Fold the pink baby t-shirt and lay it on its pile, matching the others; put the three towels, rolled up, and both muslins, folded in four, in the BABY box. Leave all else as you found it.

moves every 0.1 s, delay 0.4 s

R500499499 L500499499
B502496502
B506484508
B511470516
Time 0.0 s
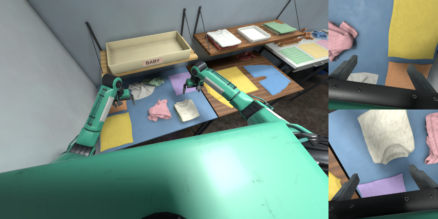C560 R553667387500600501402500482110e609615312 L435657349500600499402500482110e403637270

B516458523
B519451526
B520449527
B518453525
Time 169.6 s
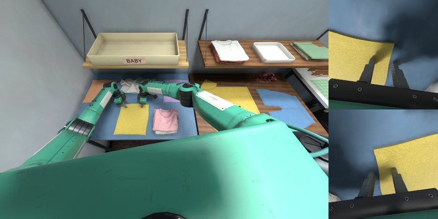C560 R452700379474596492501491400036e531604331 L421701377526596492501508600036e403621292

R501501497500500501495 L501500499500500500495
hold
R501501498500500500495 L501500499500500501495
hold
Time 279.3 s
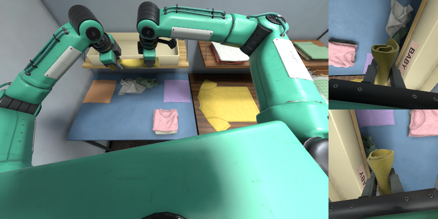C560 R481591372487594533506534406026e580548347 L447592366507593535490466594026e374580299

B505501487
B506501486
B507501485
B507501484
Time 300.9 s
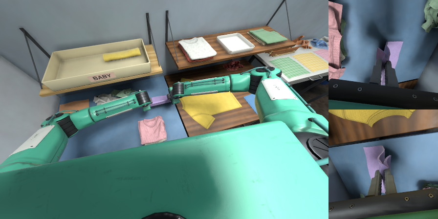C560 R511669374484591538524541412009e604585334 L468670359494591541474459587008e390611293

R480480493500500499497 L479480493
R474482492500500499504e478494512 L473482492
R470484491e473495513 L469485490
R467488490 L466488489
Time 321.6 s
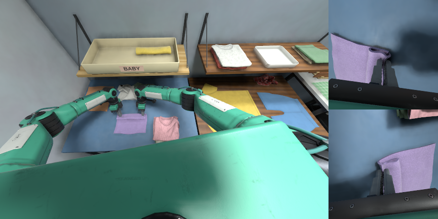C560 R457699355492594467504467406004e534609328 L413700351509594468499532595007e380603291

R503491488517501500500 L500491489516499500506e475490474
R503492487518501500500 L500492488518499501500
R503493487518500501500 L500494487519499501500
R503496487517500500500 L500496486518499501500
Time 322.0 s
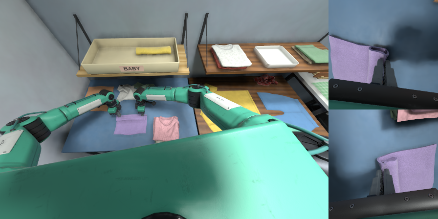C560 R457695352492598483504483402005e544608332 L413697348509598483498517599004e370600283

R502498486517501500500 L500497486517500501500
R502499487516501500500 L500499487516500501500
R502499487516501500500 L500500487516499500500
R502500487516501500500 L500500487516499501500
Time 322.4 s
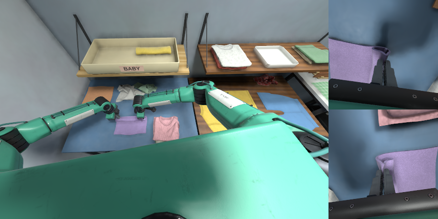C560 R458692347491599509502510400005e550605334 L413694343508599510497491599004e359597270

R502501487516501501500 L500501486516499501500
R502501488515501501500 L500502488516499501500
R502502488515500500500e488508493 L500503488515499501500
R502503489514500500500e487507492 L500504489514499501500
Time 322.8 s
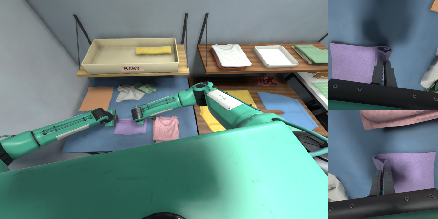C560 R458692341491594533501533406005e549607334 L413693338508594534496467594004e354597258

R502503490513501500500e488509491 L499504490513500501500
R501503490511501500500 L500504490512500501500
R502504491510501500500 L500504491511499501500
R501502495507500501500 L500502495
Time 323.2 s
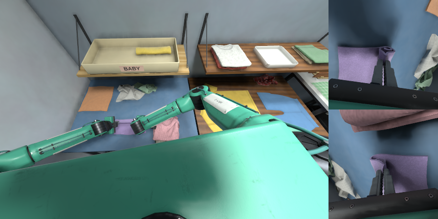C560 R458692336490584554500554416005e545610331 L413694332507584554495446584004e352601246

L500501498502500500500
hold
hold
R501496502497501499530 L501496502498499501530
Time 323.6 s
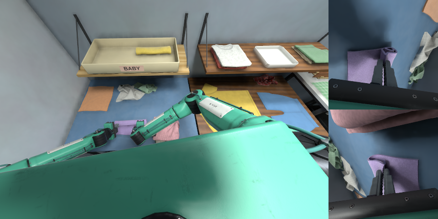C560 R458694332490573568499568427005e541614327 L413695328507573568495432573004e353606236

R500493503494500499500 L502493503494499501500
R500491502491500500500 L502491503491500500500
R501491500488500500500 L502491501488501500500
R500491500485499499500 L501490500485501500500
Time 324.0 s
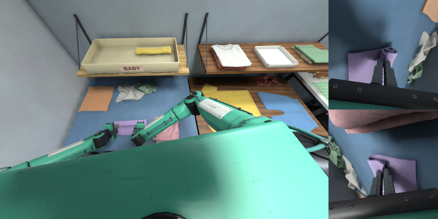C560 R458694332490571569499569428005e541615326 L413696328507572569495431572004e354606235

R501492501483499499500e510487511 L501491500483501500500
R501493500483499500500 L501493500483501499500
R501494500483499500500 L501495500482500499500
R501497500482499499500 L501497500482500500500
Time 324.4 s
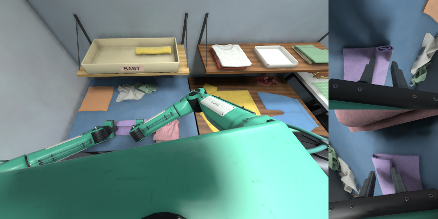C560 R458691333490580559499559419035e544612329 L413693329506580559495441580034e352602241

R501499502483500499500 L502498502483501500500e505492528
R501500504483500500500 L501500503483501499500
R500500504483499500500 L501500504483501499500
R500500506484499500500 L501501505483501500500
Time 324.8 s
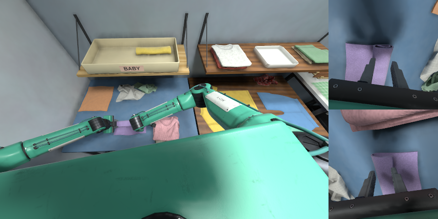C560 R458689333490593537501537407035e549607333 L413690329508593537496463593034e351596251

R501501507484499500500 L501501506483500500500
R501503509483500499500 L501502507483500500500
R500504510483500499500 L501503508483501500500
R500505510483499500500 L501505510483501500500
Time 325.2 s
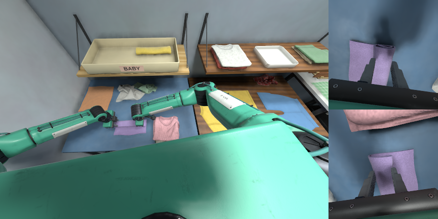C560 R458689335491599511502511401035e551606334 L413690331509599512497488599034e353594262

R501505509484499500500e485503496 L501505509484501499500
R501503506490500500500 L501502505490500500500
hold
hold
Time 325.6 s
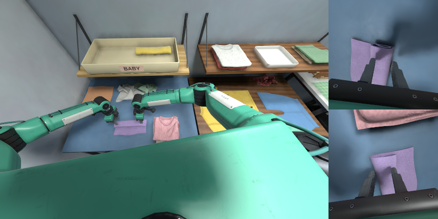C560 R457690339492599485503486401035e549607333 L413692334509599486498514599034e360596274

hold
hold
hold
hold
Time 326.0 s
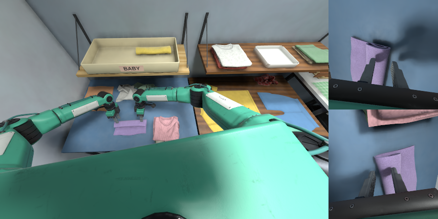C560 R457692342492595470504470405035e545608331 L413693337509595471499530595034e367598280

R501499500
hold
hold
R501503500498500500500 L501502500498500500500
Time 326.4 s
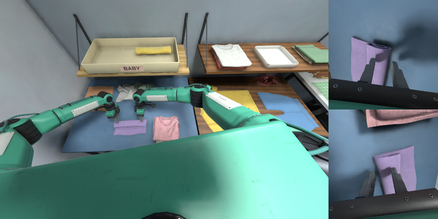C560 R457692342492595470504471404035e545608332 L413693337509595471498529596034e367598281

R502506501496500500500 L501506500496500499500
R502508500496500500500 L502508500496501499500
R501508499497500500500 L501508499497501500500
R500508498 L501507499498500501500
R501507499499500500500 L500507499
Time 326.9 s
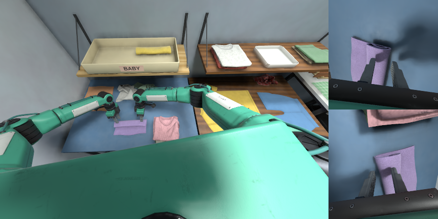C560 R457693342492595469504470405035e545608332 L413694337509595470498530595034e367598281

R501504499 L500504499
L501501499500500500500
hold
hold
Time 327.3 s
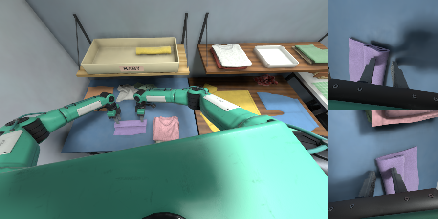C560 R457697342493593465503465406035e542610329 L413698337509593465499535594034e371601283

R502499499500500501497 L501499499500500500497
R501499499500500501508 L501499498500500500508
R501500498500500500497 L501500498500500500497
L501500498
R501500497 L501499498500500500497
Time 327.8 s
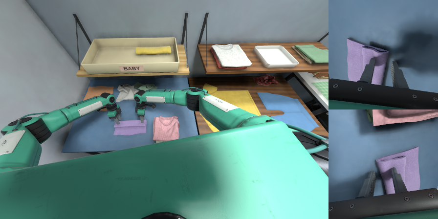C560 R457698342493593464504464407035e541611329 L413699337509593465499536593034e371601284

R501499497500500500497 L501499498
L501500498501500500497
R502499498500500500497 L501500497
L500500497500500500497
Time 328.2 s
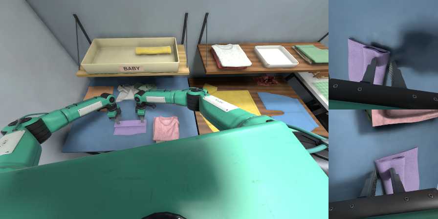C560 R457698342492593464504464407029e542611329 L413699336510593464499536593028e371601284

R501500498500500500497
R501500498 L501500498500500501497
R501500497501500500497 L501500497
L501500497500500500497
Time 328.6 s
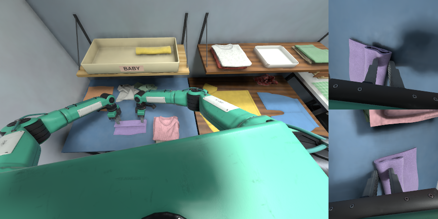C560 R457698341492593464504464407023e542611329 L413699336510593465499535593023e371601283

R501499498500499500497 L500500497
R501499498 L500500497
R501500497500500500497 L500501497
L500501497500500500497
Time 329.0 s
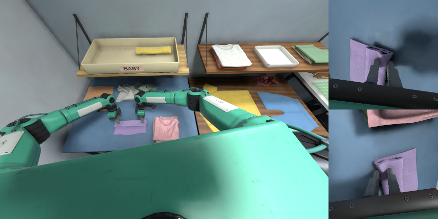C560 R457698341492593464504464407018e542611329 L413699335509593464499536593018e370601283

R502500499500500500497 L500500497500500500508
L500501498501500501508
R501500499500500500497
L500501498500501500500
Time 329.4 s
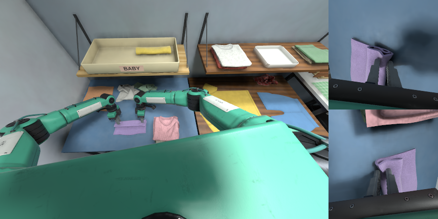C560 R457698340493593464504464407013e542612329 L413699335510593464499536593016e370601282

L500500498
hold
hold
hold
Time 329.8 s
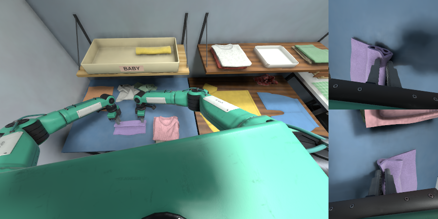C560 R457698340493593464504464407008e542612329 L413699335510593465499535594015e370601282

hold
R502497497506501500497 L499497497505500501506e493494495
R503493495511501500500 L499494494511499501500
R503491493514500500500 L499492492514499501506
R503491491515500500500 L500491490515500501500
R503491489516501501500e510490508 L500490489516500501506
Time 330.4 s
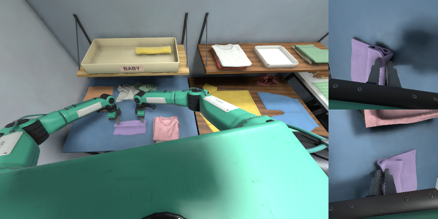C560 R457698340493593464504464407008e542612329 L413699335510593465499536593014e370601282

R504490488517501501506e509491507 L500490487518499501500
R504490487518501501500e505494505 L500491486519499501506
R504493485519501500500 L500493484519499501500
R504495485519501500500 L500494484518499501506
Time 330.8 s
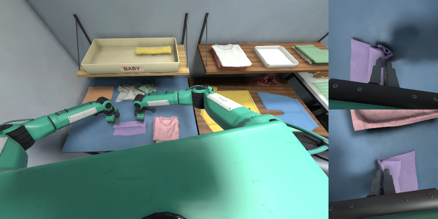C560 R458695337492598482504483402005e549609332 L413696332509598483498518598009e362597274

R504497485518501500500 L500496484517499501500
R504499485516501500500 L500498485517500501500
R504499486516501500500 L500499485516500501500
R503500486516501500500 L500499485516499501500
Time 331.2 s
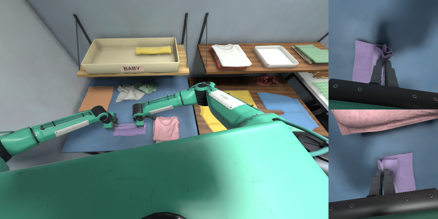C560 R458691331490599509502509400005e551606334 L414693326509599510497490599007e353594260

R503501485515501500500 L499500485516499501506
R503502486515501500500e484507492 L499502486515499501500
R504503487514501500500 L500503486513499501500
R503503488512501500500 L500503487511499501500
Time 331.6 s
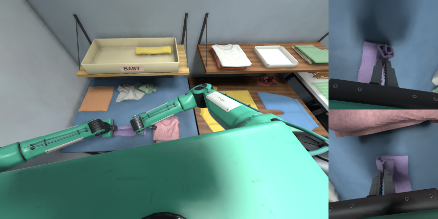C560 R459691325490594533501533406005e549609332 L414692320509594534496467594007e349594248

R503504489510501500500 L500503488510499501500
R503505489509501499500 L500504489509499502500
R503505490507501499500 L499505491508500501500
R503503494504500500500 L499503494505500501500
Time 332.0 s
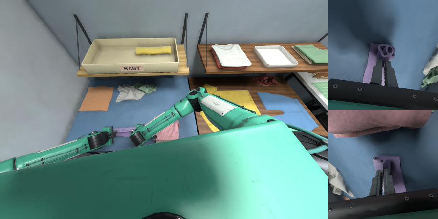C560 R459692320489585552500553415005e543612329 L415693314508585553495448585007e349597237

hold
hold
hold
R502497502499501499529 L500497501498500501528
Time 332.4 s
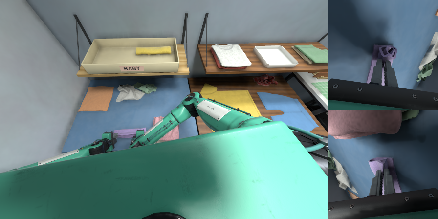C560 R460694315490577563499563422005e539616325 L415695310507577563495437577006e350600230

R500494503496501499500 L501494502496500500500
R499492502493500499500 L502492502493500500500
R498491500491500500500 L503491501491500500500
R499491499488500500500 L503490500488500500500
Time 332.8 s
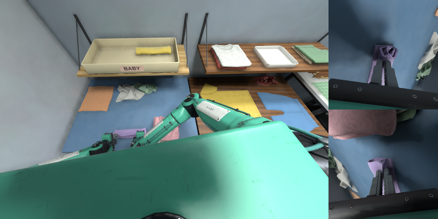C560 R460694314489576564499564423005e539617324 L415695309507576564495436577006e350600229

R499491500486499499500e509489510 L503490499486500500500
R498492499485499499500e508489510 L503492499484501500500
R497494499484499500500 L504494500484501500500
R497497501484500500500 L504497501485501500500e501494525
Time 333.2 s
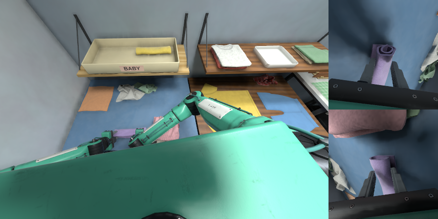C560 R459691315490582556500556417034e541615327 L416693310507582557495444583034e349597233

R497498503485500499500 L505498502485501500500
R496499504485499499500 L505498504485500499500
R494500507485499500500 L505499506485500499500
R494499509485499500500 L505499508484501500500
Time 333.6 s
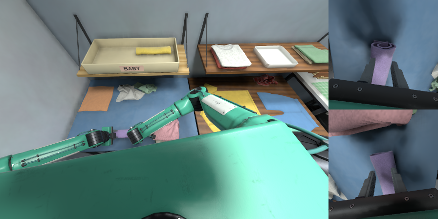C560 R458688315491593536501536407034e545611330 L416690310507593537496464593034e348594241

R494499509486500500500 L506499508485501500500
R496499505491500500500 L504499505491500500500
hold
hold
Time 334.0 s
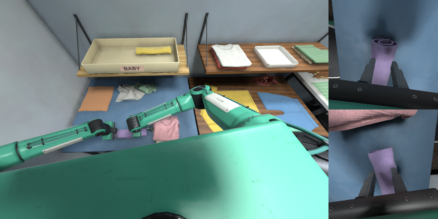C560 R456688318491599514502514401034e547609332 L418690312508599515497486599034e349593251

hold
L501499499500500500500
hold
R501501498500499500540 L501501498500499500540
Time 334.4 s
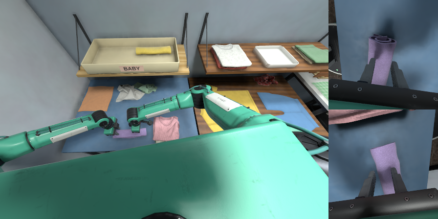C560 R454688320492600499503500400034e547609331 L419690314509600500497500600034e352594258

R501503495500498501540 L501503495500498500540
R501506493500498501540 L501506494500498500540
R501508494500498500525 L502508495500498500524
R501510496 L502510497
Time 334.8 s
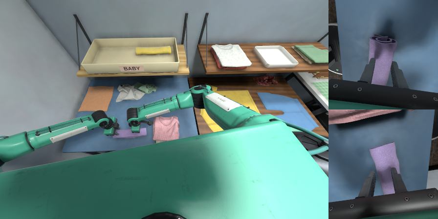C560 R454688320492600500503500400034e547609332 L419690314509600500497500600034e352594258

R501512498e496503497 L501512498
R501515499e496504496 L500515499
R501517499e496506495 L501517499
R501514499 L501513499
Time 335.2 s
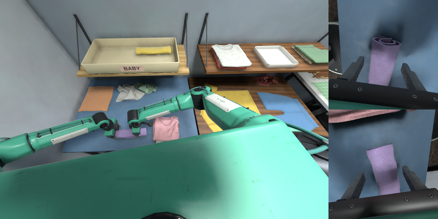C560 R454691318491600499506500400082e547611331 L419692312509600500494500600082e352595257

L501505499
hold
hold
hold
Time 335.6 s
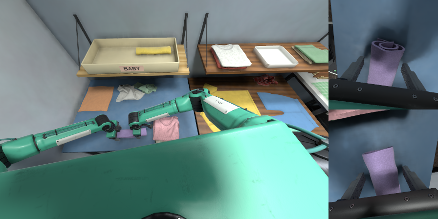C560 R454698318491600499506500400082e545613329 L419699312509600500494500600082e354598258

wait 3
R501499499500500500493 L501499500500500500493
hold
R501499499500500500493
L501499499501500500493
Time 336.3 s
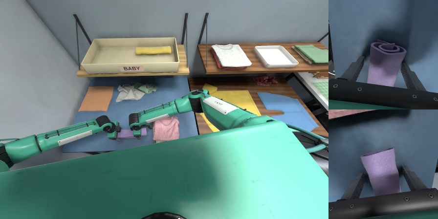C560 R453699317491600499506500400082e545613328 L419701312509600500494500600082e355599258

R501499499500500500493
L501499499500500501493
R501499499500500500493
L501499499500500500493
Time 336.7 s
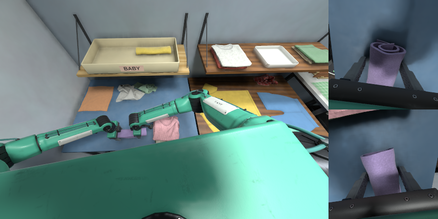C560 R454699317492600499506500400068e545613328 L419701312509600500494500600068e355599258

R501499500501500500493
L501499499500500500493
R501499499500500501493
L501499500500500500493
